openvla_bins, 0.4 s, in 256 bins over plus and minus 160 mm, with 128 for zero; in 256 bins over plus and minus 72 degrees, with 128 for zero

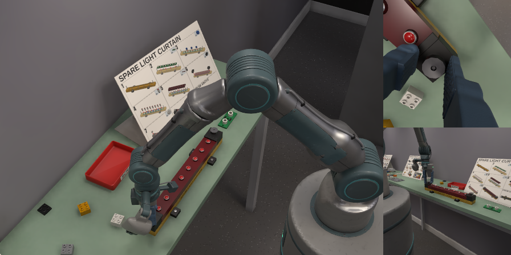R -119 270 1433, 1 70 72, 3 72 -70, 36. Base. Camera 1276, 0 -70 -71

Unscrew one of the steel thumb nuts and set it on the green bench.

119 124 132 128 188 190 101 128 128 128
